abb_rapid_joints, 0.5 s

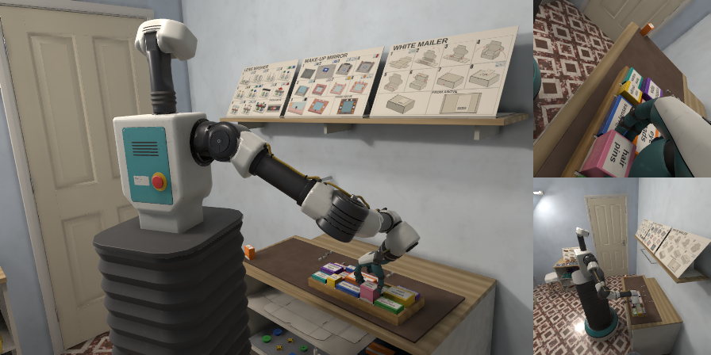R joints -12 60 80 104 -64 -92, 313 -482 91, 10 1 -100, 40 91 5, 45, tips 15 15 124, 24 75 125, 7 75 125, -10 42 57, -22 41 52. Torso joints 460. Base. Camera -818 -677 699, 88 42 -21, 42 -91 -6
MoveAbsJ [-11.8,59.8,80.3,103.5,-63.8,-92.2], vmax, fine, tool0;
g_MoveTo 45.3;
Set_thumb [15.1,15.2,124.2];
Set_index [23.7,75.5,125.2];
Set_middle [6.5,75.4,125.3];
Set_ring [-10.2,42.3,57.3];
Set_little [-21.8,41.3,52.0];
Set_torso [460.1];
Set_base [0.0,0.0,0.0];

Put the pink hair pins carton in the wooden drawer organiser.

MoveAbsJ [-5.4,54.2,77.0,93.3,-70.8,-87.9], vmax, fine, tool0;
g_MoveTo 30.4;
Set_thumb [15.2,23.2,123.3];
Set_index [23.8,72.2,125.5];
Set_middle [6.4,71.8,124.5];
Set_ring [-10.3,42.5,57.3];
Set_little [-21.4,41.3,51.8];
Set_base [-0.2,-0.1,0.0];
